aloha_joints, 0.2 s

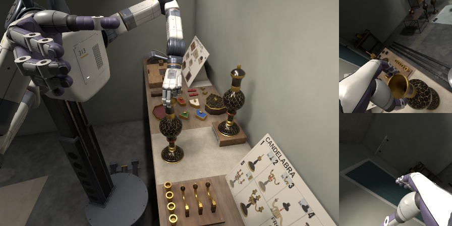R joints 66 69 -16 128 21 -99 136, 493 -451 802, 100 -1 2, -1 -100 0, 96, tips 15 -12 123, 21 106 124, 4 106 125, -13 107 122, -28 104 102. L joints 111 41 -122 119 111 -32 -24, 427 56 355, 0 0 -100, -8 100 0, 60, tips 15 -10 124, 24 -85 126, 6 -85 125, -10 -42 56, -22 -42 51. Torso joints 885. Base. Camera 665 -672 884, -25 75 -62, 96 28 -5
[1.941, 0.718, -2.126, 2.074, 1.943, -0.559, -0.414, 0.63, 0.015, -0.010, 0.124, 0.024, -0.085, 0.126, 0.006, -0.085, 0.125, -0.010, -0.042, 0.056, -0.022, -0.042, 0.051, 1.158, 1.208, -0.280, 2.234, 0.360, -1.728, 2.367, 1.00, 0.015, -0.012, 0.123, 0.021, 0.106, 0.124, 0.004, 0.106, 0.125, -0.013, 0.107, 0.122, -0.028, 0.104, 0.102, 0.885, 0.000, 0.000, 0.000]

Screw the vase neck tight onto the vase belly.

[1.733, 0.726, -1.886, 1.944, 2.096, -0.846, -0.856, 0.47, 0.015, -0.024, 0.123, 0.023, -0.079, 0.126, 0.006, -0.077, 0.124, -0.010, -0.043, 0.056, -0.021, -0.041, 0.051, 1.153, 1.209, -0.280, 2.237, 0.357, -1.728, 2.371, 1.00, 0.015, -0.012, 0.123, 0.021, 0.106, 0.124, 0.004, 0.106, 0.125, -0.013, 0.107, 0.122, -0.028, 0.104, 0.102, 0.886, 0.000, 0.000, 0.000]
